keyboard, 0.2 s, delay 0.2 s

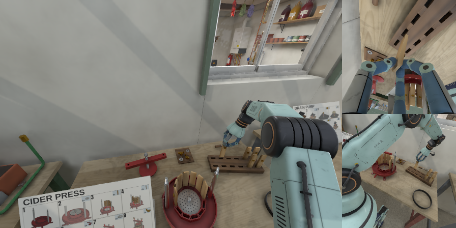R 333 519 535, -30 95 2, 7 4 -100, 5, tips 0 -14 146, 6 6 144, -6 7 144. Base. Camera 693, 0 50 86, 100 0 0

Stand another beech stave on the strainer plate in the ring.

> a17 r19 s23 i7 q19 l1 x5 index 1 0 0
